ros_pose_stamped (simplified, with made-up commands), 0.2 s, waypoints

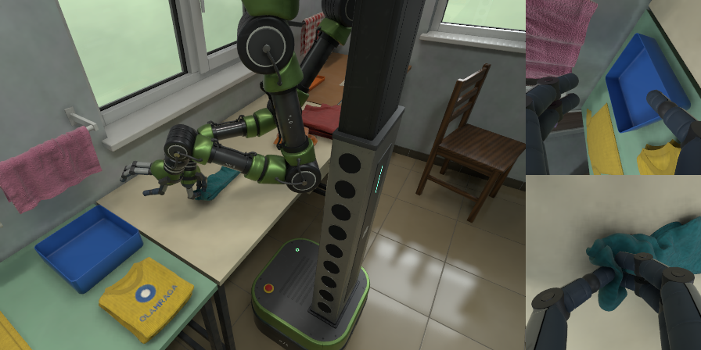R 397 223 194, 7 -28 -96, 25 -92 29, 0, tips 0 -7 141, 12 10 145, -12 10 145. L 415 436 376, 78 45 -44, -29 -37 -88, 70, tips 0 44 146, 12 -44 147, -12 -43 147. Base. Camera -327 809 979, 46 -63 -62, -82 -57 -3
right_pose: {position: {x: 0.3970, y: 0.2233, z: 0.1938}, orientation: {x: 0.981, y: 0.129, z: 0.017, w: 0.146}}
right_gripper: {position: 0.0000}
right_thumb: {thumb_x: 0.0000, thumb_y: -0.0066, thumb_z: 0.1410}
right_index: {index_x: 0.0115, index_y: 0.0100, index_z: 0.1453}
right_middle: {middle_x: -0.0115, middle_y: 0.0097, middle_z: 0.1448}
left_pose: {position: {x: 0.4148, y: 0.4357, z: 0.3760}, orientation: {x: -0.769, y: 0.360, z: -0.304, w: 0.433}}
left_gripper: {position: 0.0704}
left_thumb: {thumb_x: 0.0000, thumb_y: 0.0441, thumb_z: 0.1457}
left_index: {index_x: 0.0115, index_y: -0.0435, index_z: 0.1468}
left_middle: {middle_x: -0.0115, middle_y: -0.0433, middle_z: 0.1466}
base: {forward: 0.0000, left: 0.0000, turn_left: 0.000}

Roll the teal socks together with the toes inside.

right_pose: {position: {x: 0.3928, y: 0.2398, z: 0.1807}, orientation: {x: 0.975, y: 0.128, z: 0.024, w: 0.182}}
right_thumb: {thumb_x: 0.0000, thumb_y: 0.0095, thumb_z: 0.1322}
right_index: {index_x: 0.0115, index_y: -0.0065, index_z: 0.1375}
right_middle: {middle_x: -0.0115, middle_y: -0.0055, middle_z: 0.1379}
left_pose: {position: {x: 0.4148, y: 0.4356, z: 0.3760}, orientation: {x: -0.768, y: 0.360, z: -0.305, w: 0.433}}
left_gripper: {position: 0.0700}
left_thumb: {thumb_x: 0.0000, thumb_y: 0.0439, thumb_z: 0.1453}
left_index: {index_x: 0.0115, index_y: -0.0438, index_z: 0.1467}
left_middle: {middle_x: -0.0115, middle_y: -0.0437, middle_z: 0.1466}
base: {forward: 0.0000, left: -0.0002, turn_left: 0.000}
